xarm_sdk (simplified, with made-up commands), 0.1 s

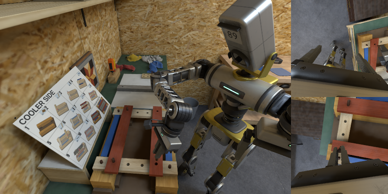R 527 14 224, 33 -8 -94, -24 -97 0, 11. L 388 263 389, 0 0 -100, 46 -89 -1, 110. Base. Camera 729 268 737, -41 -69 -60, -85 52 -1
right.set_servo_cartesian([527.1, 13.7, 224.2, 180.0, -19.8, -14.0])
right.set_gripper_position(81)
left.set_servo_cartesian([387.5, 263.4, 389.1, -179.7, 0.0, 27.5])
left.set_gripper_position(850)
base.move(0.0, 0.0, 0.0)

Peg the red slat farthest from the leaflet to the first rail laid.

right.set_servo_cartesian([527.2, 12.7, 218.3, 180.0, -19.8, -13.9])
right.set_gripper_position(3)
left.set_servo_cartesian([387.5, 263.6, 389.0, -179.7, 0.1, 27.5])
